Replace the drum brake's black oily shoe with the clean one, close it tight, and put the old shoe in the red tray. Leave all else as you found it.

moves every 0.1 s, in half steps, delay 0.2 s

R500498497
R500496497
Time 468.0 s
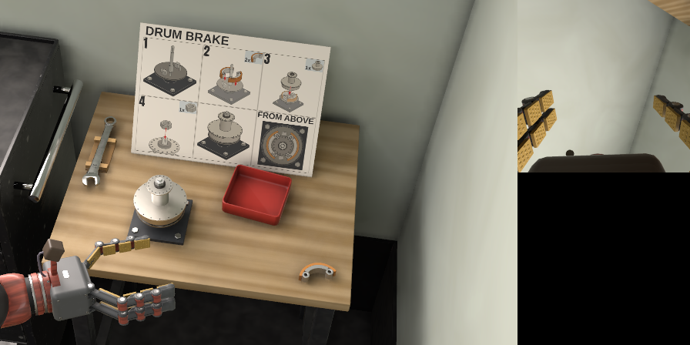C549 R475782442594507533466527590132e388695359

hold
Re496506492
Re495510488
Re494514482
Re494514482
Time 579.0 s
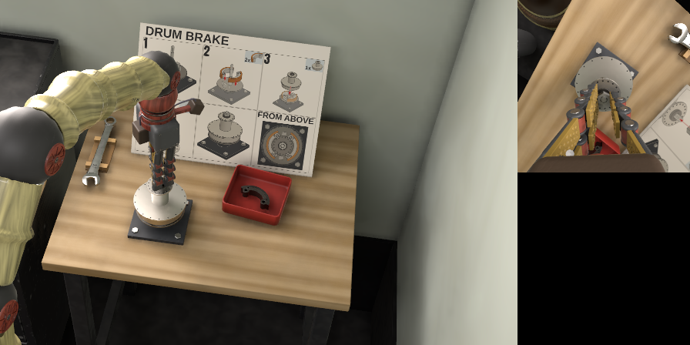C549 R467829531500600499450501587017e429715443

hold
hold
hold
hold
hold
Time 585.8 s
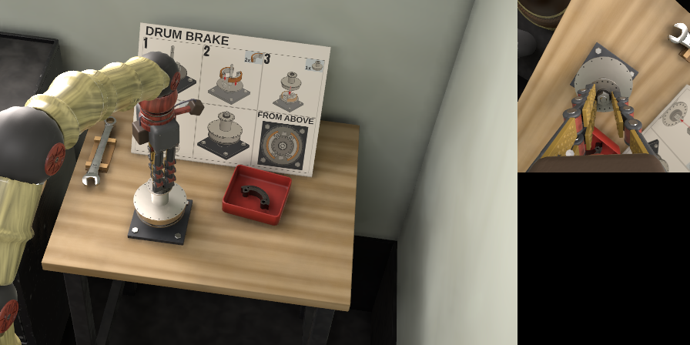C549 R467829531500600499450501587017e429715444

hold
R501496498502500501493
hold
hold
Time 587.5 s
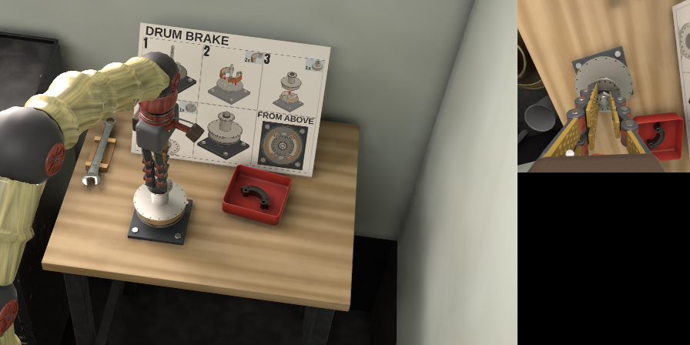C549 R467829531500600499546501589017e429716444

R501496498501616498500
R501496498501616498500
R501496498502616501500
R501496498502616501500
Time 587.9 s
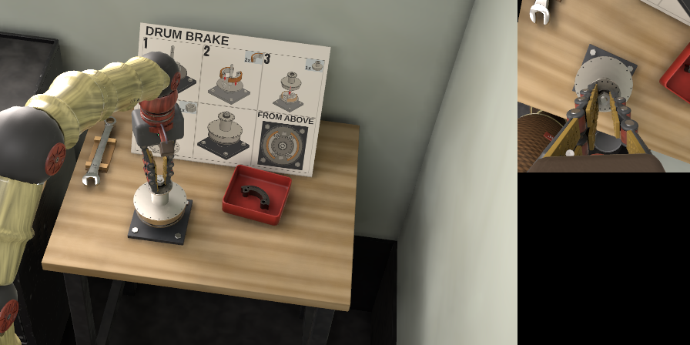C549 R467829531500600499599500511017e429716444

R500496497500616500500
R500496497501616498500
R500496497501616498500
R500496497500616500500
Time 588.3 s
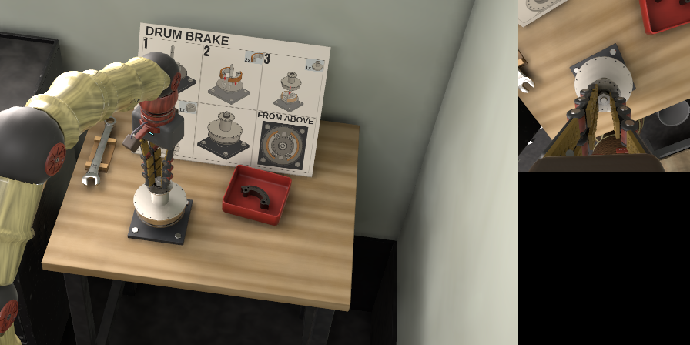C549 R467829531500600499579500439017e429716444

R501496498500616500500
R500496497500616500500
R500496497500616500500
R500496497500616500500
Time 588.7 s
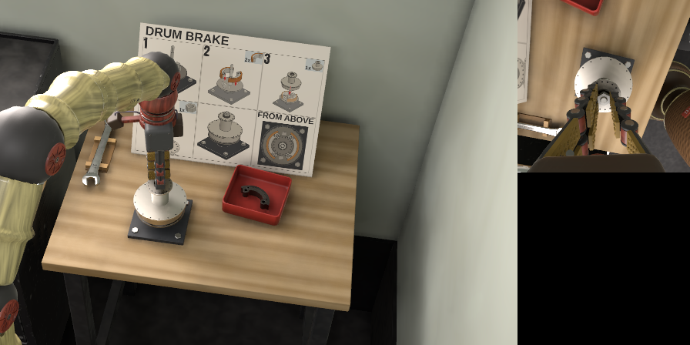C549 R467829531500600499504499400017e429716444

R500496497500616500500
R500496497501616498500
R500496497501616498500
R500496497500608500510
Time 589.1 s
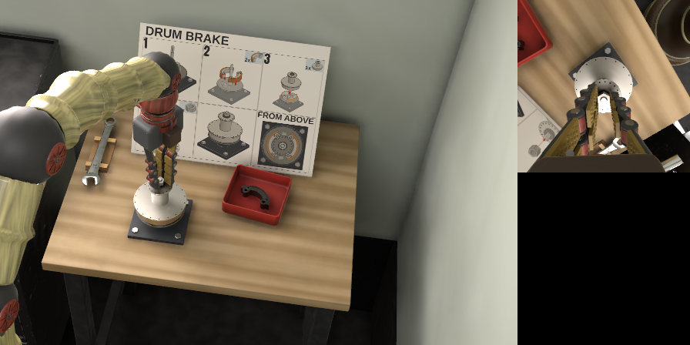C549 R467829531500600499419499441017e429716444

R501496498502568501508
R501496498500524500500
R501496498500504500500
hold
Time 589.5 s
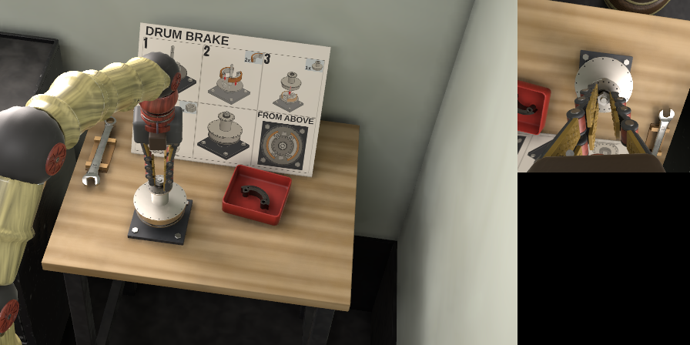C549 R467829531500600499400500500017e429716444

hold
R501496496500492500500
R500496497500454500500
R500496497502412501500
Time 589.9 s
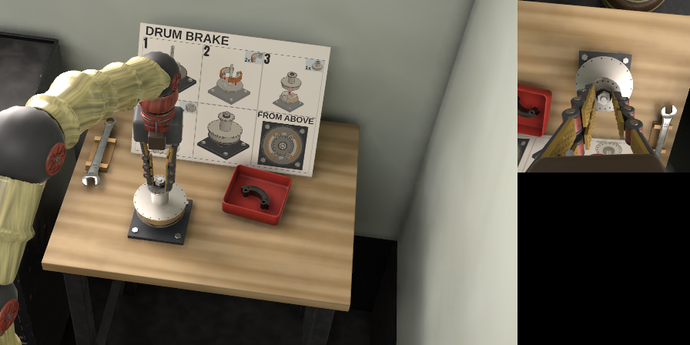C549 R467829531500600499400500500025e429716444

R500498497502392501500
R501498496500388500500
R501496496500388500500
R501496498500388500500
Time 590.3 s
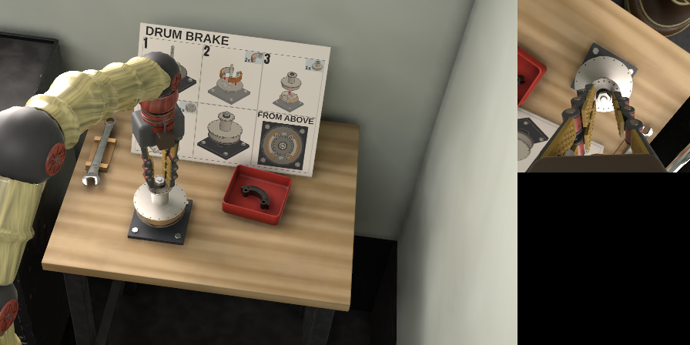C549 R467829531499600499414499448025e429716444

R501496498500388500500
R500496497500388500500
R500496497502390501500
R501496496502390501500
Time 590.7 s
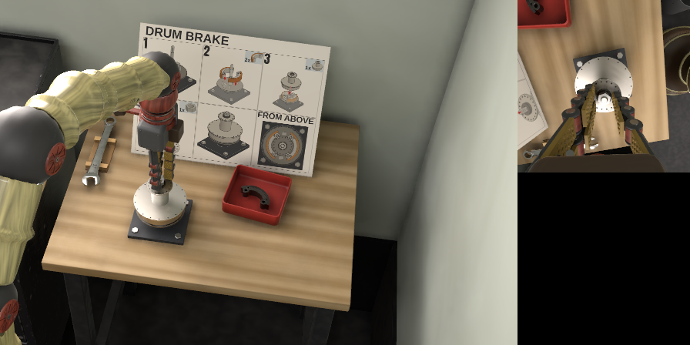C549 R467829531500600499482499402025e429716444

R501498496500388500500
R501498498500388500500
R501496498500390500500
R501496498500390500500
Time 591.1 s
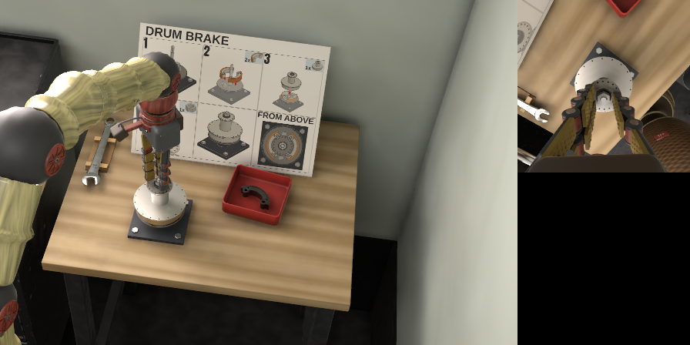C549 R467829531500600499569500428025e429716444

R500496497500388500500
R500496497500388500500
R501496496500388500500
R501498496502388501500
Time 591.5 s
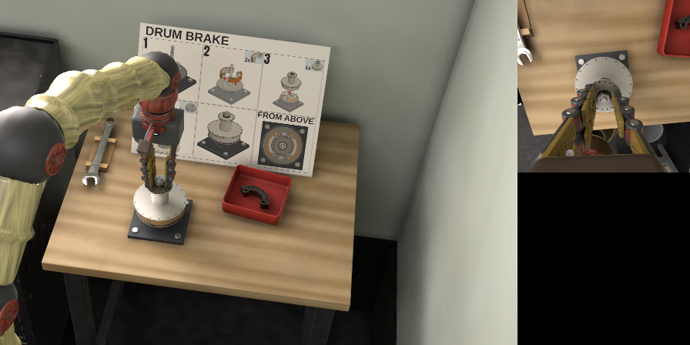C549 R467829531500600499600500502025e429715444

R500498497502390501500
R501496498500398500487
R501496498501436498500
R500496497501476498500
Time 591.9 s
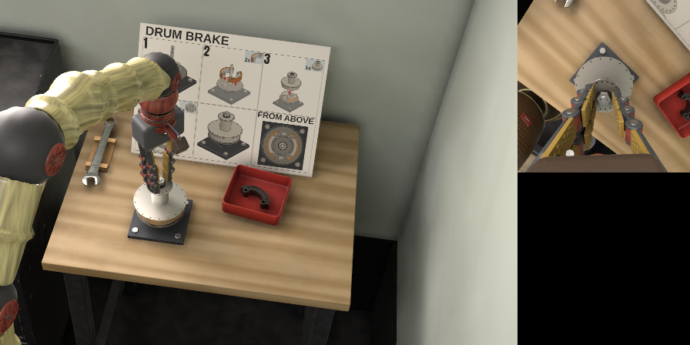C549 R467829531499600499566501575025e429716444

R501496496500496500500
hold
hold
hold
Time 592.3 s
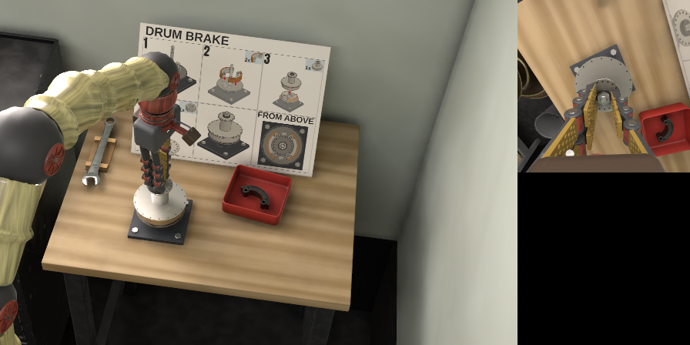C549 R467829531500600499550501587018e429715443

R501498498500500500493
hold
hold
R501498498500548500500
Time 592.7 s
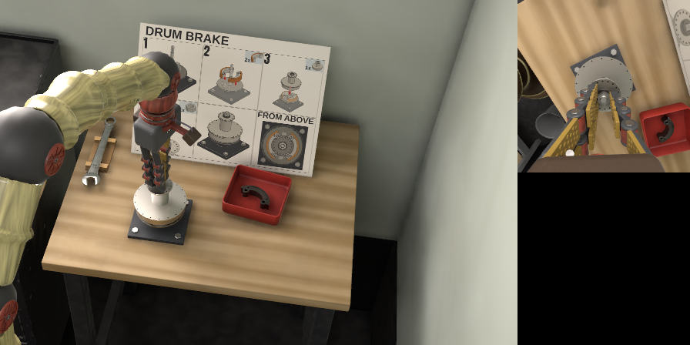C549 R467829531500600499550501587017e429715444

R501498498500598500500
R501498498500616500500
R501498498501616498500
R500498497501616498500
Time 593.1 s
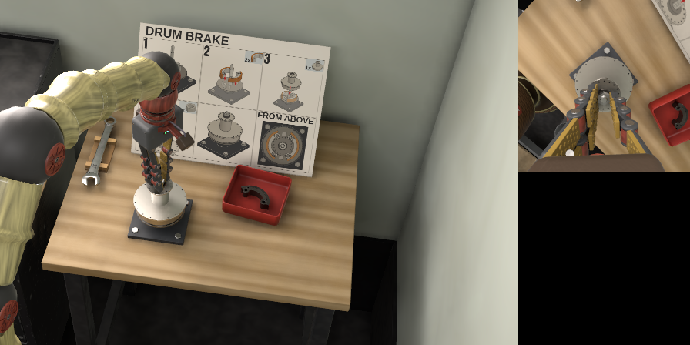C549 R467829531500600499583501556017e429716444

R500498497500618500500
R501498498502616501500
R500498497500616500500
R500498497500616500500
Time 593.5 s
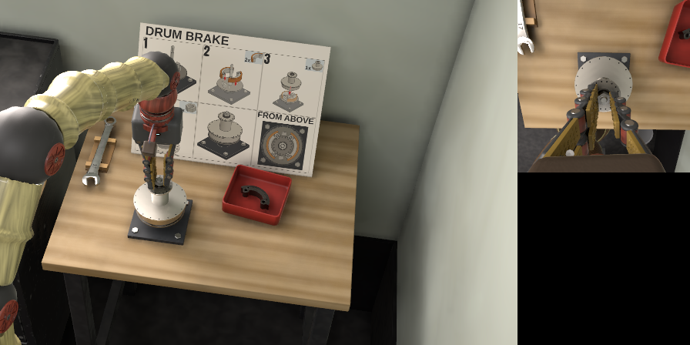C549 R467829531500600499598500482017e429716444

R500498497500616500500
R500498497501616498500
R500498497501616498500
R500498497500616500500
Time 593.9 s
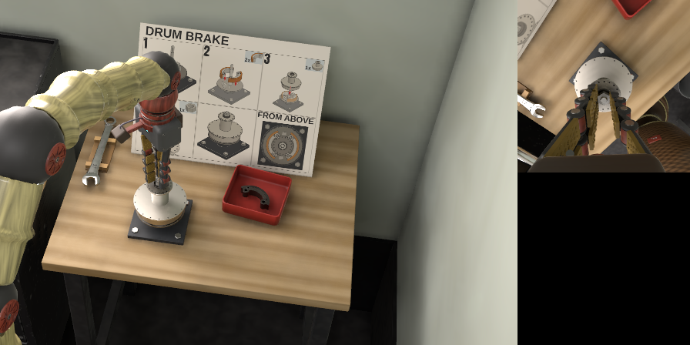C549 R467829531500600499540499408017e429716444

R500498497502616501500
R500498497502616501500
R500498497500610500500
R500498497500580500500
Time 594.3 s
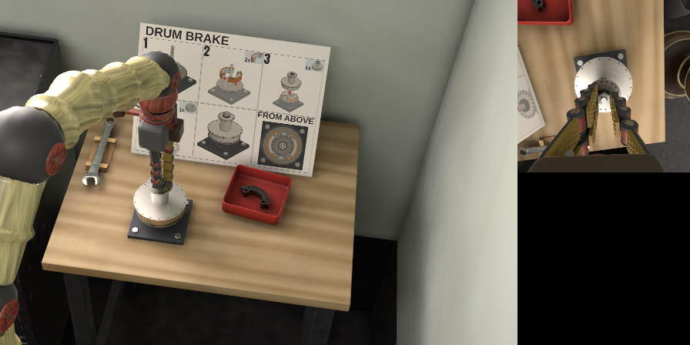C549 R467829531500600499456499410017e429715444

R500498497500550500500
R500498497500536500500
R500498497500532500500
R500498497500532500500
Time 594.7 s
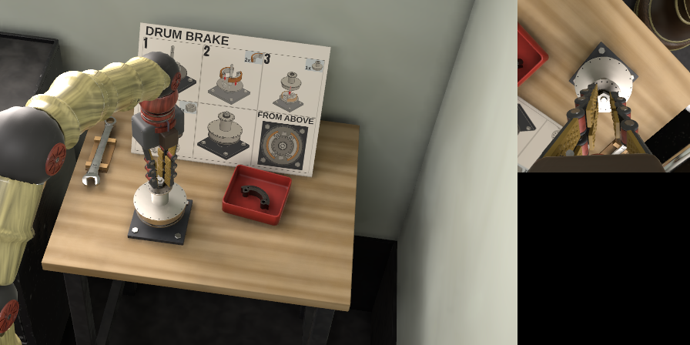C549 R467829531500600499416499446017e429716444

R500498497500534500500
R500498497500534500500
R500498497500532500500
R500498497500532500500
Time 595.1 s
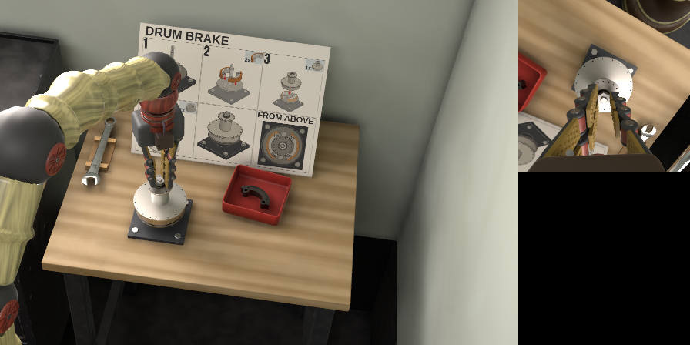C549 R467829531500600499405499469017e429716444

R500496497500500500500
hold
hold
hold
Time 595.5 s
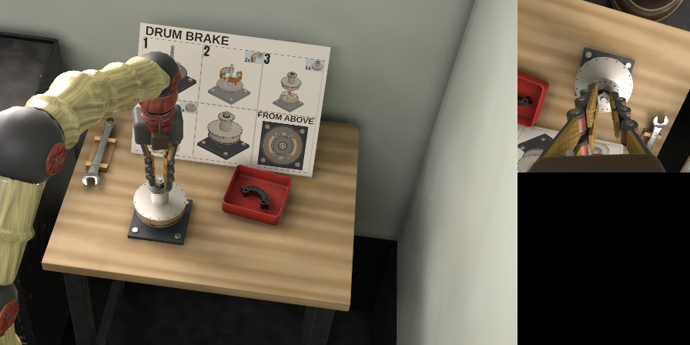C549 R467829531500600499402499480017e429716444

hold
R500496497500500500510
hold
hold
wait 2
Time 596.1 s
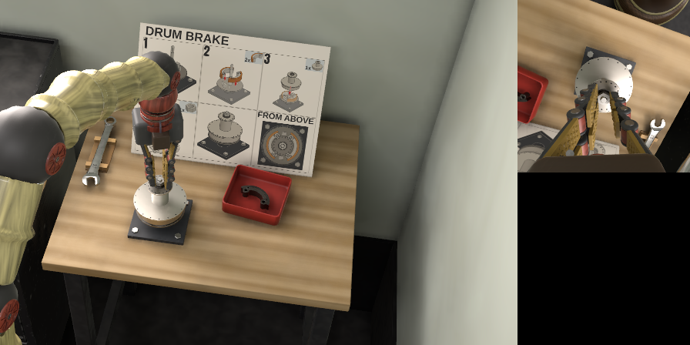C549 R467829531500600498403500478019e429716444

R503498497
hold
hold
R500494497
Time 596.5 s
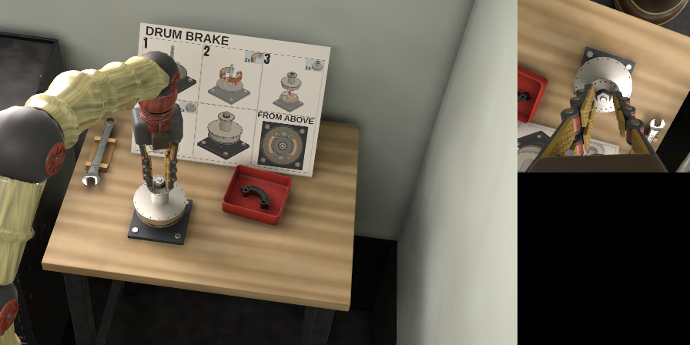C549 R467829531500600498403500477027e429716444

R500480497502496501500
R499464502502488501500
R492460509500462500500
R485466518500434500500
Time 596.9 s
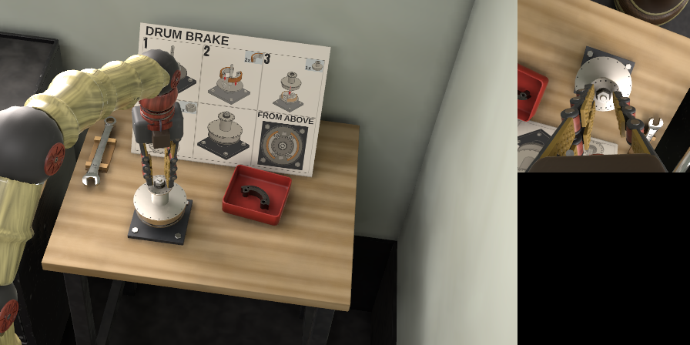C549 R467827531499600499403499475027e429715443

R478476526500414500500
R477482528500406500500
R477486528502402501500
R475488526502402501503
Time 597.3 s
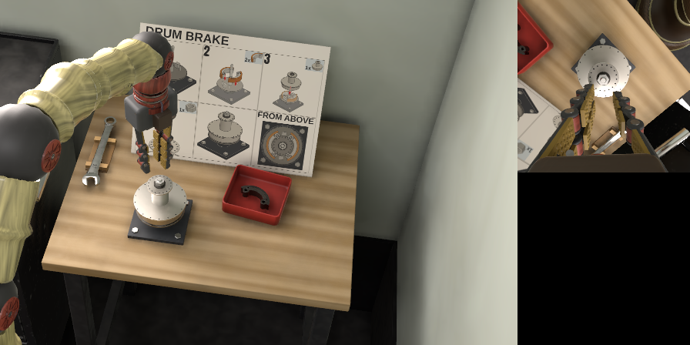C549 R463821536500600499428499430027e428715444

R478494526502402501500
R478500526500402500500
R478506526500402500500
R478510526502402501500
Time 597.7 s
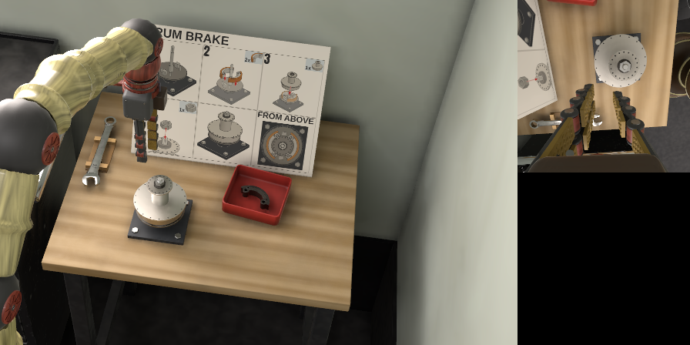C549 R459820542500600499494499400029e426716448

R478514523502402501500
R479516522502402501500
R480518525500402500500
R480518525500402500500
